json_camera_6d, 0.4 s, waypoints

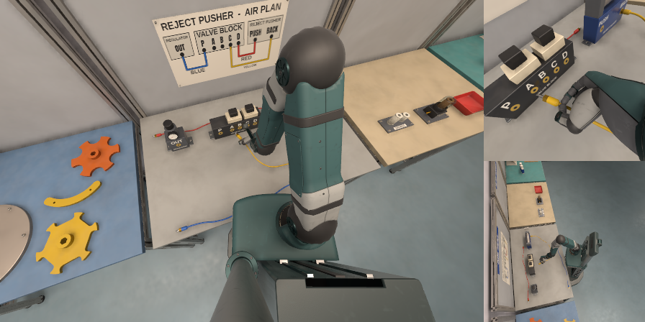R 0 -97 831, -71 9 70, 61 -40 68, 0, tips 18 36 107, 19 51 108, 7 46 63. Base. Head 0 64. Camera 1628, 0 -44 -90
{"arm": {"position": [0.000, -0.097, 0.831], "rotation": [-0.340, -0.912, -0.229, 0.615, -0.400, 0.680], "gripper": 0.000, "thumb": [0.018, 0.036, 0.107], "index": [0.019, 0.051, 0.108], "middle": [0.007, 0.046, 0.063]}, "base": [0.000, 0.000, 0.000], "head": [0.003, 1.117]}

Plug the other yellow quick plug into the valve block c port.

{"arm": {"position": [0.047, -0.107, 0.855], "rotation": [-0.090, -0.988, -0.122, 0.718, -0.150, 0.679], "gripper": 0.000, "thumb": [0.019, 0.045, 0.102], "index": [0.021, 0.042, 0.102], "middle": [0.007, 0.045, 0.062]}, "base": [0.000, 0.000, 0.000], "head": [0.002, 1.116]}
